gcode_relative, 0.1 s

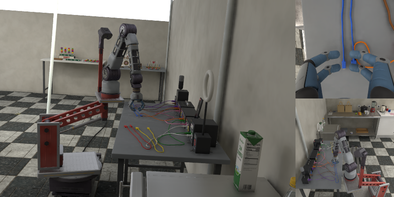R 441 -346 833, 7 0 -100, 100 -5 7, 21, tips 19 -18 131, 18 18 130, -18 18 131, -18 -18 131. Base. Camera -116 -2477 1420, 28 94 -21, 96 -27 7

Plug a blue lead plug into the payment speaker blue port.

G91 G1 X-0.2 Y-0.1 Z-6.8 A0.2 B-0.5 C0.0 S17.6
M100 (thumb) 0.0 1.9 0.0
M100 (index) 0.0 -2.9 -0.1
M100 (middle) 0.0 -1.9 -0.1
M100 (ring) 0.0 2.9 -0.1
